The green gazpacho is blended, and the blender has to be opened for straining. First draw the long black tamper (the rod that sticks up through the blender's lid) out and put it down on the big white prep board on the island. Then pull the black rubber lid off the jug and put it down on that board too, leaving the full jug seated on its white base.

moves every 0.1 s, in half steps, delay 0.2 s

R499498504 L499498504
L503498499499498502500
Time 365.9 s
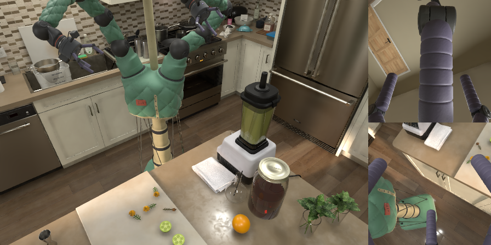C537 R403610501582555483497475403102e365553595 L533586541551544426584494554102e556589648

L510500491501498504491
L518504479501494509500
L526508469500492513500
R499496504 L533512461500490517500
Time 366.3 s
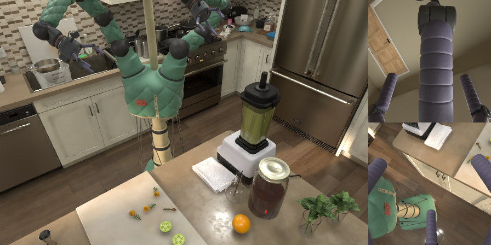C537 R403610501582555483497476403102e364553595 L534587540551545426584495555102e554588650

L541514451499488519486
L548516443500486523500
L556520435499484525488
L566524424500482530500
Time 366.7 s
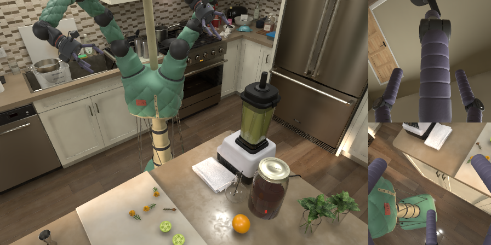C537 R403610501582555483497475403102e365553595 L539589533551550430580502560084e535576658

L576528413501478532488
L584530405502476537500
L588532400501474539489
L587532402499474538500
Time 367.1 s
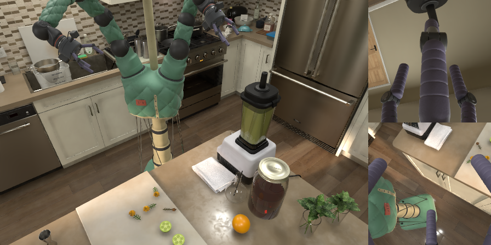C537 R403610501582555483497475403102e365553595 L549593521549559436572514568065e516560649

L584530405500476536492
L573526416499478532500
L562520429501482526500
L544514448499486519500
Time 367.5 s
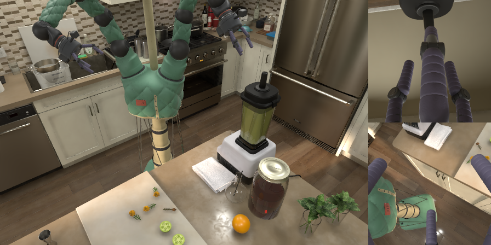C537 R403610501582555483497476403102e365553595 L563598505544569443558527577050e513549627

L530508464499490515500
L516504480
hold
hold
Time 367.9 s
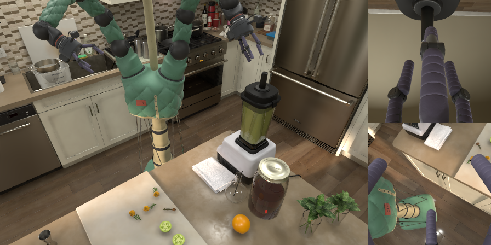C537 R403610501582555483497476403102e365553595 L570601496540574446548533581050e516547612

hold
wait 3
L498494506
hold
hold
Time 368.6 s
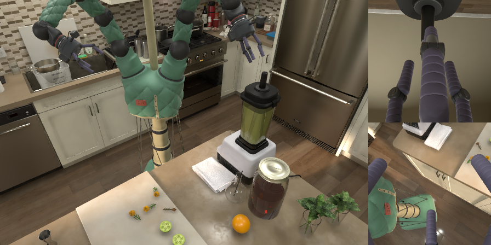C537 R403610501582555483497476403102e365553595 L571602495540574446547534581050e517547610

hold
hold
L502502501
L504510495
L509524486
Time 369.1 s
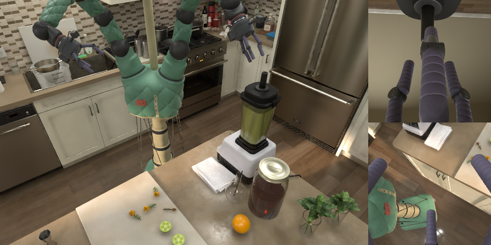C537 R403610501582555483497476403102e365553595 L571601495540574446547534581050e517547610

L513536477
L517548470
L521554467
L522554468
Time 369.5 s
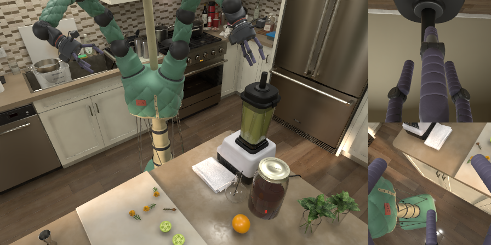C537 R403610501582555483497475403102e365553595 L572606492540574446547534581050e518547607

L522550470
L520544473
L519536477
L513526481
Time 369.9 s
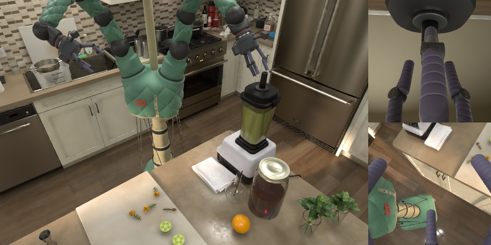C537 R403610501582555483497476403102e365553595 L576615486540574446547534582050e521549598

L509518488
L505508493
L503502499
hold
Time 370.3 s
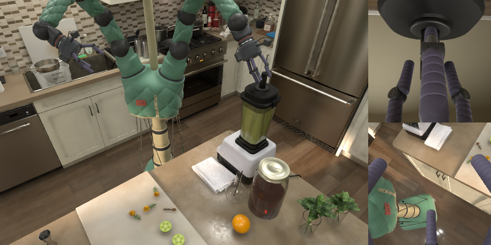C537 R403610501582555483497476403102e365553595 L578619483540574446547534581050e523550595

L499496504500500500460
L499496504500500500460
L499496504500500500460
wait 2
L499496504500500500460
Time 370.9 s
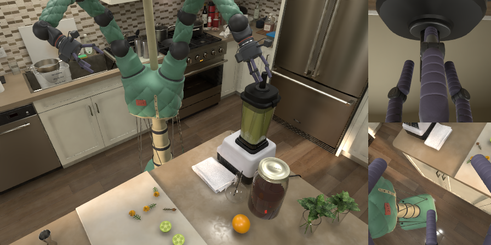C537 R403610501582555483497476403102e365553595 L579620483540574446547534581050e523550594

L499496504500500500470
hold
hold
hold
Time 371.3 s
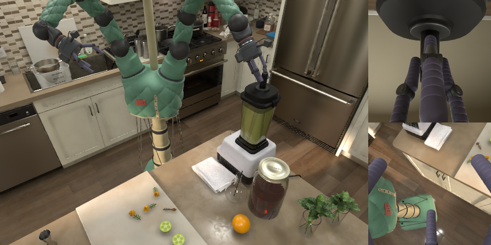C537 R403610501582555483497476403102e365553595 L579620483540574446547534582029e523550594

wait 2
L499482504
L499466504
L499432502
L499402504
L499374504
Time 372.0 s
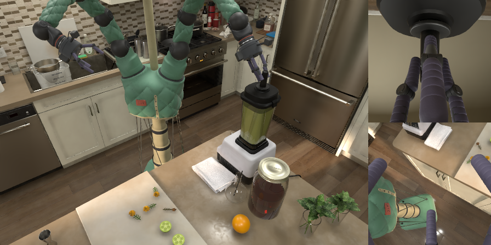C537 R403610501582555483497476403102e365553595 L579617483540574446547533582029e523550595

L499358504
L499352504
L497350503
L497350503
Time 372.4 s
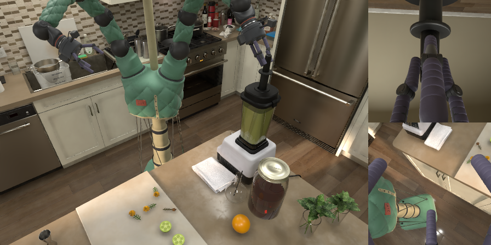C537 R403610501582555483497476403102e365553595 L579599483540575447547533582029e522548597

L497350503
L489358500497500501500
L476372496497498503500
L447404487494492506500
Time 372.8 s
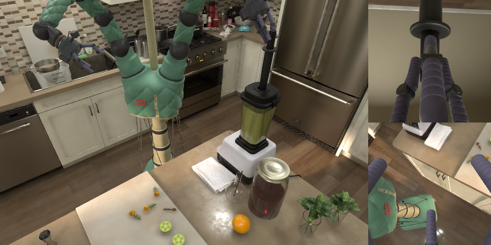C537 R403610501582555483497476403102e365553595 L578575483540575447547533582029e522547596

L416434478490488509500
L389468470486484514500
L374492465485480518500
L371512463486478520500
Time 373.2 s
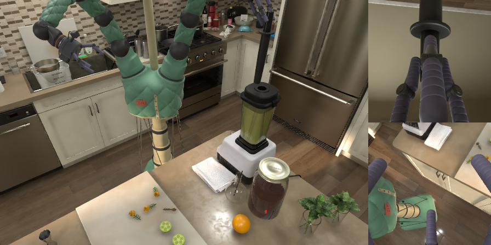C537 R404610501582555483497476403102e365553595 L570561480539574446542538582029e523547591

L374526465485476522500
L380542467485476524500
L386556467482474527500
L389570470481472529500
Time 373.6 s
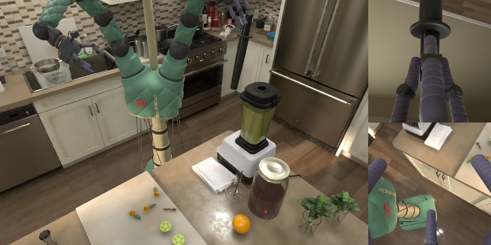C537 R403610501582555483497476403102e365553595 L550563474538574445527548583029e521547590

L395580472480470531500
L399590474480470531500
L403600473480468531500
L405606474479468533500
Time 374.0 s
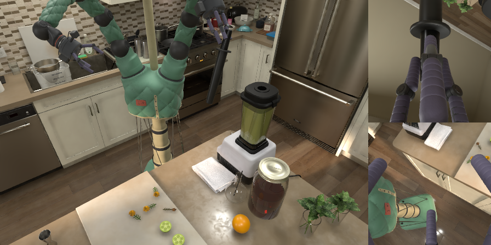C537 R403610501582555483497476403102e365553596 L533574468535574443506559580029e519548589

L407608475481468534500
L407608475481468536500
L407608475481468536500
L407608475481468536500
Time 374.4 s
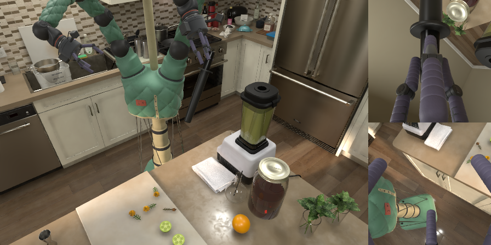C537 R403610501582555483497476403102e365553596 L518591463533573440481567572029e517549586

L407608475483468536500
L407608475483468536500
L407608475483468536500
L406608476483468534500
